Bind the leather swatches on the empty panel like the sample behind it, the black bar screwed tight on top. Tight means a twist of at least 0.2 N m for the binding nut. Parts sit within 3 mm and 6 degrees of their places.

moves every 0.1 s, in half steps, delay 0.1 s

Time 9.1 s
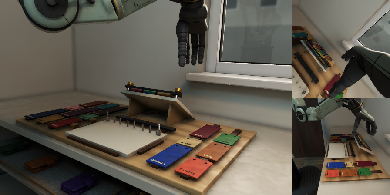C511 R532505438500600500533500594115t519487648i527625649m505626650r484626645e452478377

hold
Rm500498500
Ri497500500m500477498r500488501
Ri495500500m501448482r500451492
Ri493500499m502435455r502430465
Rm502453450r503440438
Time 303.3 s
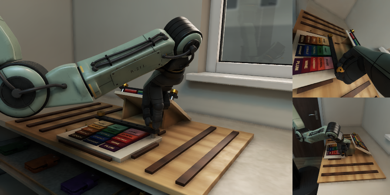C511 R507548416500600500475500597017t519538648i531574650m508575649r487551568e441517366

hold
R500502500500536500500t502513497i498492498m500494498
R500502500500572500500
R499500499499584499500
R500500500499586499500t502512497i498493498
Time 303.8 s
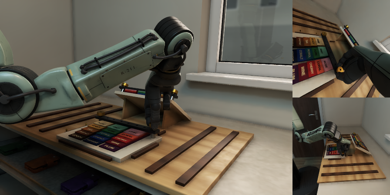C511 R507548416499600500501500600016t519539648i531574650m508575649r487551568e435521364

R500502500501584499500t502509497i499494498m500495498
R501500499501580499500t502506498i499496498m500497498
R501500499499574499500t502505499i499496499m500498499
R501500499499572499500t501506499i499495499
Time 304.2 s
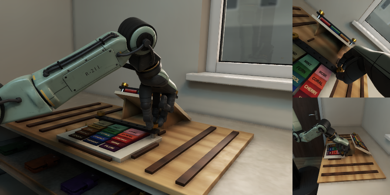C511 R507548416499600501560500580017t520538648i531574650m508574649r487551568e420526362

R500500500499572499500t501511497i499493498m500496498
R500500500499570499500t501514496i499492497m500495498
R500500500499570499500t501513496
R501500499499572499500t501512497i499493498
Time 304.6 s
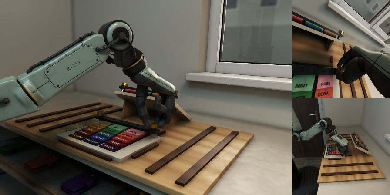C511 R507548416499600500593501537017t520538648i531574650m508574649r487551568e413528363

R501500499499572499500t501512497i498492498
R501500499500574500500t501513496
R501500499500578500500t501512497
R501500499500582500500t501506498i500497499m500498499
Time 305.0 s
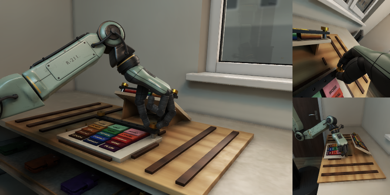C511 R507548416500600501598500482017t520538648i530574650m508574649r487551568e414527369

R501500499500584500500t500501500i501500500m500501500
R500502500499564501500t500499500i500501500
R500504503499532501500m500501500
R500504503499486501500t501500500i500502500m500501500
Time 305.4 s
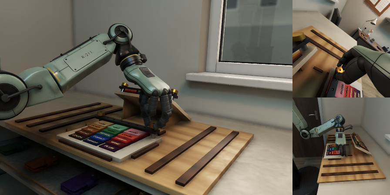C511 R507548416500600501573500431019t519536649i531575650m508575649r487551568e422523379

R499502501499442501500t501499500i500502500m500502500
R499500499500422500500t501498500i500503500m500503500
R499500499501418499500
R500500500501420499500t500498500r500499501
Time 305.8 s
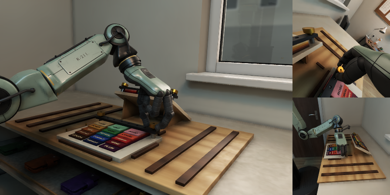C511 R507549416499600500591500457023t520535649i531577650m508577649r487551568e418525374

R501500501501424499500i500501500r500498506
R500498500501426499500i500501500m500500501r500497508
R500498500503428500500m500501501r500498508
R500498500503430500500r500499506
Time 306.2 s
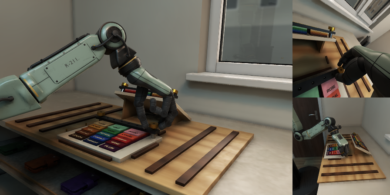C511 R507549416500600499599500515026t520533649i531579650m508579649r487549573e412528365

R500500500501430499500r500500504
R500500500500430500500
R500500500501430501500
R501498499501428501500
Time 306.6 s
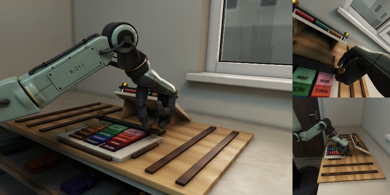C511 R507549416500600499578501563027t520533649i531579650m508580650r487548579e415528362

R501498499501426501500
R501498501501422501500
R501500501501416501500t500501500
R500500500501414501500t500504500i500496500m500496500
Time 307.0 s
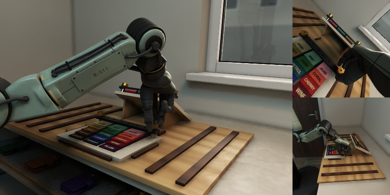C511 R507549416500600500531500595027t520533649i531579650m508580650r487548579e426524363

R500498500500414500500t500505499i500498500m500498500
R500498500500438500500t501516495i499493498m500493497r500500498
R501500501500470503500t502527490i498489496m499490495r500500496
R500502503500516503500t503530488i498488495m499488494
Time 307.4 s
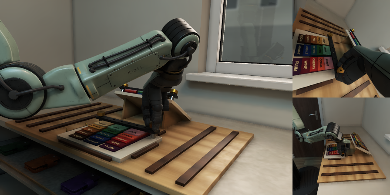C511 R507549416501600500473500596020t520537648i530576649m508576649r487548579e441518366

R500500503500560500500t502530488i499489496m499488495r500500496
R499498504499582499500t502530488i499488496m500487495r500500497
R500498503500588500500r500500497
R500500503500586500500t501528489i498490497r500501497
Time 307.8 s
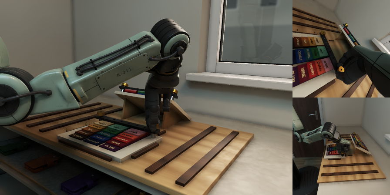C511 R507549416500600499506501600015t522540647i531572648m507575648r487548574e433522364

R501500501501584499500t500525490i498492497m499488495r500501497
R501500501501578499500t500522492i498494498m499489496r500501497
R501500501499574499500t499520493i499495498m500490496r500501497
R503500500499572499500t499519494m500491497
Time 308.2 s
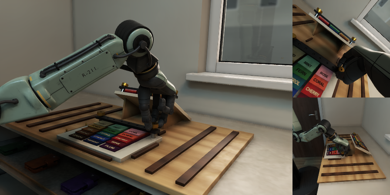C511 R506549416499600501564500577015t522540647i530573648m507576648r487549570e418527362

R503500500499572499500t499518494i499495499r500501498
R501500499500570500500t499518494r500502499
R501500499500570500500
R501500499499570499500t499516495
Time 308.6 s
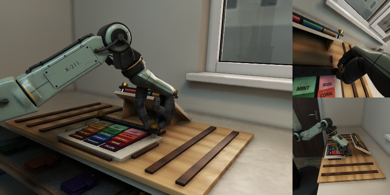C511 R507549416499600501595500533016t521540647i530573649m508576649r487551568e412528364

R501500499499572499500i499495498m500491497
R500500497500576500500t498515495
R500500497499578501500t499511497i499496499m500494498
R500500497499582501500t499504499i500499500m500498499
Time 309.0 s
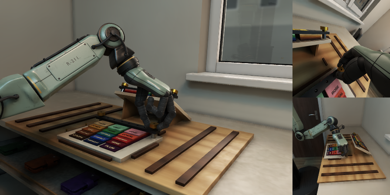C511 R507549417500600501597500478016t521540648i530574649m508576649r487552567e414527370

R500500497499580501500t501500500i500500501m499500500
R500500497499552501500t500499500i500501500
R499500499499514501500m500501500
R499500499500468500500t500500499i500501500
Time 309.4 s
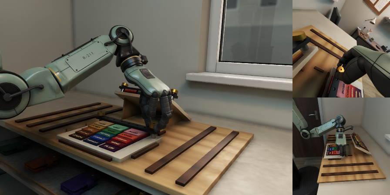C511 R507549416500600500573500431019t521538648i531575650m507577649r487552567e422522380

R499500499500432500500t500499500i500501500m500502500
R499498499500420500500
R500498500501418499500i499500499
R501500501501420499500m500499500
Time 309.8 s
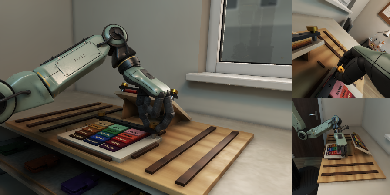C511 R507549416499600500593500464022t521536648i531577650m507579649r487552567e416526372

R501498501501424499500
R500498500501428499500
R500498500503428500500
R500498500503428500500
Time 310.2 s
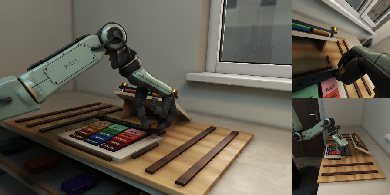C511 R507550416500600499598501521022t521536648i530576649m507578649r487552567e412528365

R500498500501430499500
R501498501501428499500
R501498501503426500500
R503498500501424501500
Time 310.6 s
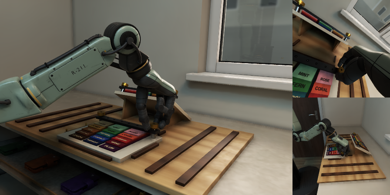C511 R507549416500600499573501568022t521536648i530576649m507578649r487552567e416527362

R503498500501420501500t500501499
R503498500501418501500
R501498501500416500500t498499500i501502501m501499500r500496512
R501498501500412500500t498497501i501500502m501497501
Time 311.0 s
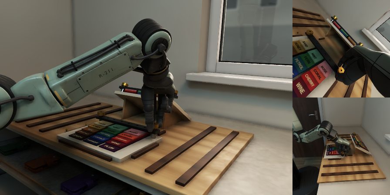C511 R507550416500600500522501598023t522535648i530576649m507578649r487552567e429523363

R501498501501424501500i501499501r500498510
R501498501501458501500t499501500i500501500m500501500
R500498500500484500500t500514497i499495498m500495497r500501499
Rt501524493i499490497m499490496r500500496
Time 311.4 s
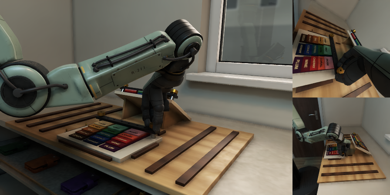C511 R507549416500600500471500596024t520532649i531577650m508575650r487548579e442517366

Rt503533488i498485495m499485494
Rr500500496
Rt503527490i498491497r500500497
Rt502524492i499492498m500488495r500500497
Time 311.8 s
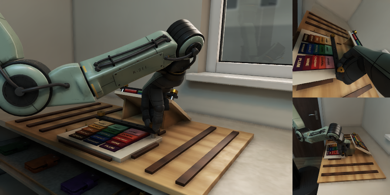C511 R507549416500600500469500595015t520538648i530572648m508574649r487549575e442517366

R500498503500514500500t501520493i499494498m500491496r500501497
R500500503500548500500t501518495i499496499m500492497r500501497
R499500501500576500500t501514496i499497499m500494498r500501497
R499498501500586500500t500512497i499498500m500495498r500501497
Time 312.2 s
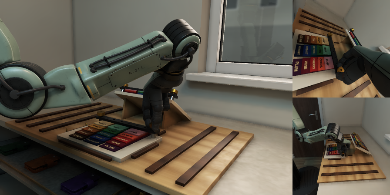C511 R507549416500600500484500599016t520538648i531572649m508574649r487550571e438519365

R500500500500586500500t500510497i500499499m500495498
R500500500501584499500t501509498i500499500r500501498
R500500500500580497500t501507498m500495498r500501499
R500500500499576499500t501509498m500493498
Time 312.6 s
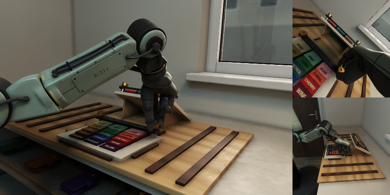C511 R507549416499600500547500588017t520538648i531573649m508575649r487551568e423526362

R500500500499574499500i499497499
R500500500499570499500
R499500499500568500500t501508498i499498499m499494498
R499500499501570499500t501507498
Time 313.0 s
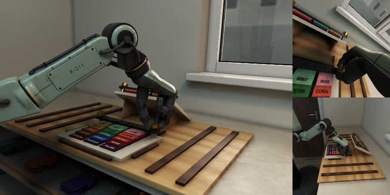C511 R507549416499600500587501550018t520538648i531574649m509575650r487551568e413528363

R500500500499572499500
R500500500497572500500t500507498
R500500500500574500500t500508498i499496499
R500500500500576500500
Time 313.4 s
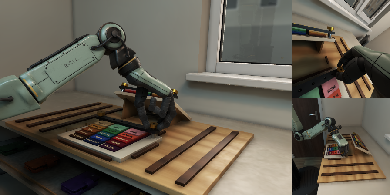C511 R507549416500600500600500498018t520538648i531575649m508574650r487551568e413528367

R499500499499580501500t500504499i500498500m500497499
R500498500499582501500t501500500i501500500m500501500
R500498500500564500500t500499500i500501500
R500498500499532499500m500502500
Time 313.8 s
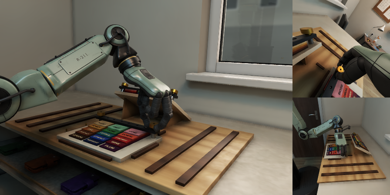C511 R507549416500600501581500441018t520537648i531575650m508574650r487551568e420524377

R500500500499488501500t500499500i499501500
R500500500499444501500t501499500i500502500m500502500
R501500499500422500500t501498500m500502500
R499500499500418500500t500498500
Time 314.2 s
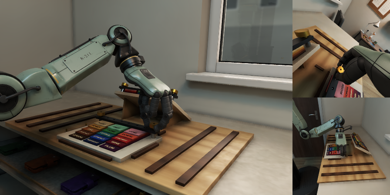C511 R507549416500600500584500445022t520536648i531577650m508576650r487551568e419524376

R500498500501420499500m500502500r500499502
R500498500503424500500r500498506
R500500500503426500500t499499500i500501500r500497508
R500500500501428499500m500501500r500498508
